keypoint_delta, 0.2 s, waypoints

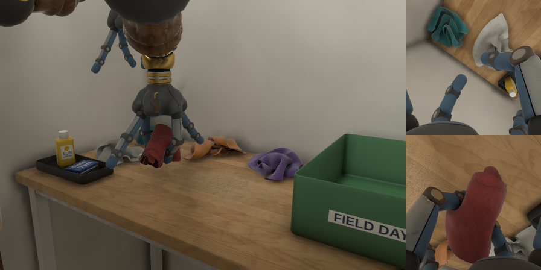R -104 259 815, 0 100 0, -73 0 68, 26, tips 0 -19 179, 144 0 160, 0 26 179, -140 0 163. L -201 40 1080, 11 98 18, 69 6 -72, 41, tips 0 30 179, 146 0 158, 0 -30 179, -144 0 160. Base. Camera 339, 0 25 97, 100 0 0

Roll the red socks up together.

R506492497496499503504499498t500501500i500500500m500499500r496500496 L500500500497499503503500496t500500500i500500500m500500500r497500497 B500500500
